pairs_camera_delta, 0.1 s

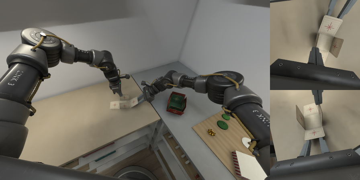R 26 78 739, -67 55 50, -8 -72 69, 28. L -102 32 732, 17 67 73, 8 72 -68, 0. Base. Camera 1425, 0 -69 -73

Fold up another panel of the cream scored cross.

R: position x=-29 y=-7 z=-10 rotation rx=+0.5 ry=-0.3 rz=-0.4 | L: position x=+0 y=+1 z=+1 grip=-1 | base forward=+0 left=+0 turn_left=+0.0
